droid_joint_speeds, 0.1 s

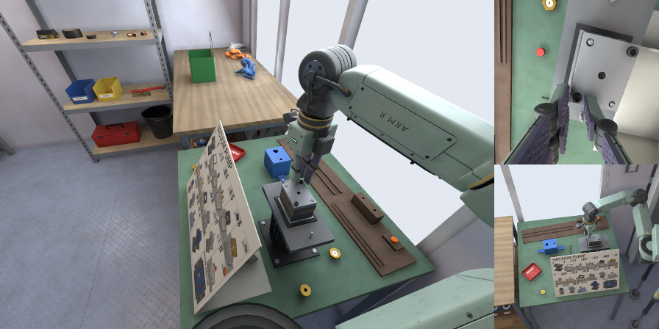R joints 82 107 -67 116 -64 103 13, 592 -131 231, 0 0 -100, -46 89 0, 16. Torso joints 609. Base. Head 0 42. Camera 240 0 586, 74 0 -67, 0 -100 0

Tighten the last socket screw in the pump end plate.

[0.01, 0.04, 0.04, 0.03, 0.04, -0.01, -2.20, 0.87, -0.012, 0.000, 0.000, 0.00, 0.00, 0.00]
